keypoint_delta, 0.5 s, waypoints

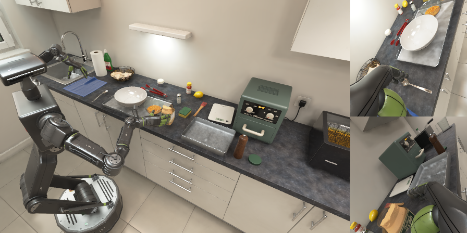R -86 770 973, 40 22 89, 91 0 -41, 96, tips 15 -12 123, 21 106 124, 4 106 125, -13 107 122, -28 104 102. L -728 673 1287, -13 99 -5, -92 -14 -35, 96, tips 15 12 123, 21 -106 124, 4 -106 125, -13 -107 122, -28 -104 102. Base. Camera 911, 0 63 77, 100 -1 0

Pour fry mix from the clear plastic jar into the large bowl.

R500514498500500500500500500t500500500i500500500m500500500r500500500 L500500500 B500500500
